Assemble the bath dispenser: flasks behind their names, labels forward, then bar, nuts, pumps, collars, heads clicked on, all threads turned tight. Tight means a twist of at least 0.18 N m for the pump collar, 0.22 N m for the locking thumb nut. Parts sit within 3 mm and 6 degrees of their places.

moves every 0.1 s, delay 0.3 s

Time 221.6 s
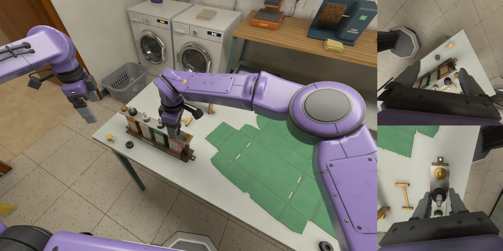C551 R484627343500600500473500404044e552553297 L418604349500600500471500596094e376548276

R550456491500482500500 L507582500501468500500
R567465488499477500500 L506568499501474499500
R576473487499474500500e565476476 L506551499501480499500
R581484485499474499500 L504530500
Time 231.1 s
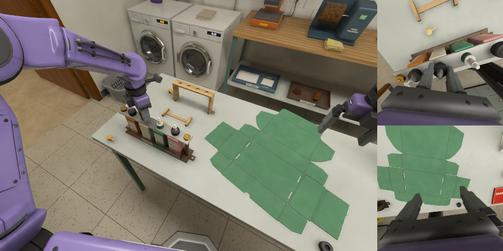C551 R609603321500600500590500456094e626551239 L453625360500600500553500415033e432522294

hold
L500502500
L500503500e505501501
Le508500501
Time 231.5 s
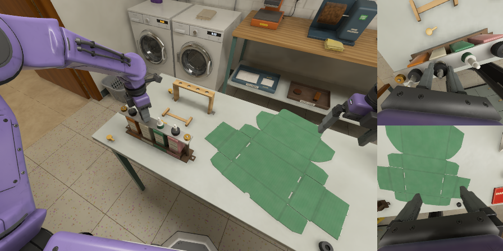C551 R609603321500600500590500456094e626551239 L453625360500600500553500415033e432522294

L500502500500502500500
L500502500500521500500
L500501500500545500500
L499501500500564500500
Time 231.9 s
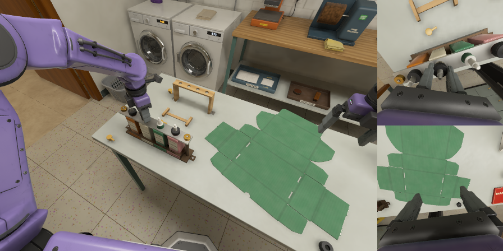C551 R609602321500600500590500456094e626551239 L453626360500600500553500415033e434522295

L499501500500573500500
L499501500500575500500e464514506
L499501501500576500500
L500501501500576500500
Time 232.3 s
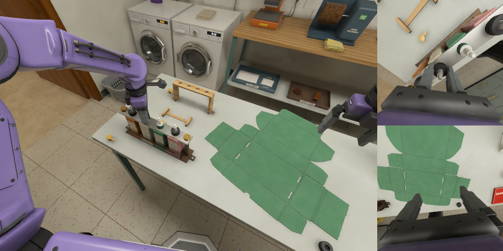C551 R609603321500600500590500456094e626551239 L453626360500600500507500400033e430523295

L499502501499576500500e467521507
L500501501500576500500
L500501500500575500500
L500501500500575500500e473523505
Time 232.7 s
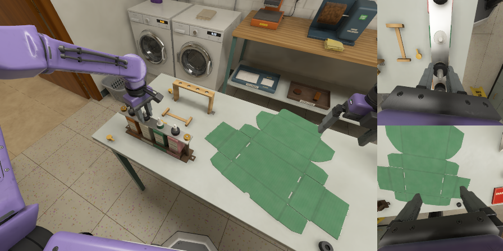C551 R609603321500600500590500456094e626551239 L453626360500600500437500422033e419527297

L500501500500575500500
L500501500499575500500
L499501500499575500500e480524505
L499501500500575500500
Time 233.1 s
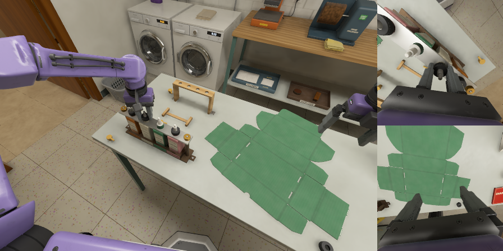C551 R609602321500600500590500456094e626551239 L453626360500600500400500507033e410534299

L499501500500576500500e483524504
L500501499500576500500
L500501499500576501500e488522503
L500502499500575501500
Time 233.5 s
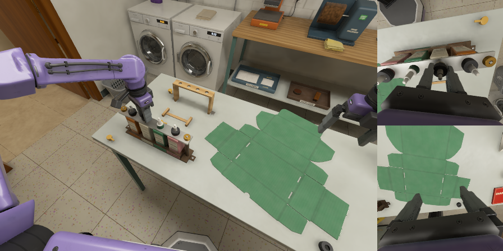C551 R609603321500600500590500456094e626551239 L453626361500600500440500580033e402542300

L499502500500575501500
L499501500500575500500e491519502
L499501500500576500500
L499501500500576500500e492520502
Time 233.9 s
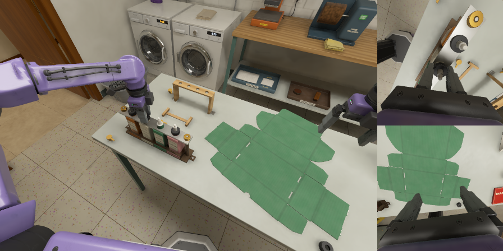C551 R609603321500600500590500456094e626551239 L453626360500600500511500599033e398549301

L499502500500575501500
L499502500500575501500
L499502500500575501500e495517501
L498501500500576501500
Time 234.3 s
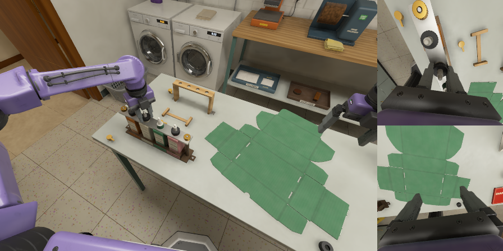C551 R609603321500600500590500456094e626551239 L453626360500600500588500547033e395555302

L498501500500576500500e495519501
L498501501500575500500e497519502
L499501501500573501500
L499501501500554501500
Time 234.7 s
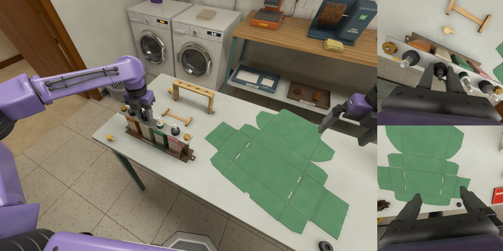C551 R609602321500600500590500456094e626551239 L453626360501600500593500464033e393560302

L499501500
hold
hold
hold
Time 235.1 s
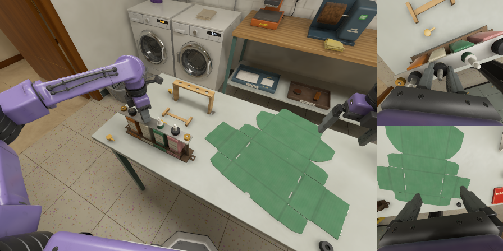C551 R609602321500600500590500456094e626551239 L453626360500600500544500410033e392565302

L499501500500501500510
hold
hold
hold
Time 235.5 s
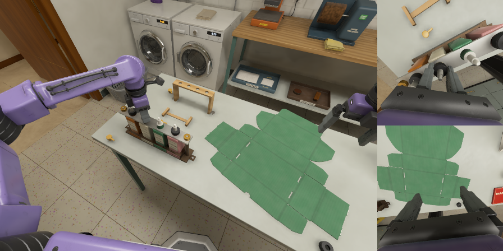C551 R609602321500600500590500456094e626551239 L453626360500600500540500408033e392566302

L501500500500497501500
L501500500500477500500e501499501
L501500500500453500500
L501500500500433500500
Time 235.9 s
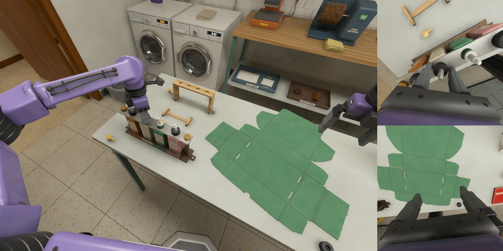C551 R609602321500600500590500456094e626551239 L453627360500600500539500408043e392566302

L500500500500424500500e503485499
L500499500500422500500
L500499500500421500500e503487499
L500499500500421500500
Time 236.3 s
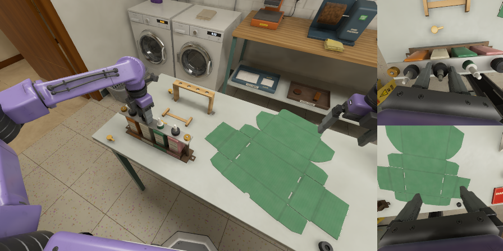C551 R609603321500600500590500456094e626551239 L453627360500600500579500439043e393565302

L500500500500421500500
L499500500500422501500e505485499
L500500500500422501500
L500500499500421500500
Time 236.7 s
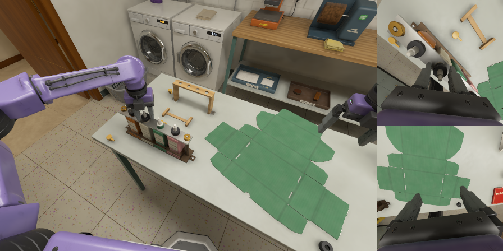C551 R609603321500600500590500456094e626551239 L453627360500600500597500524043e394559302

L500500500500421500500
L500500500500421500500e509481498
L500499500500422500500
L500499500500421500500e511481498
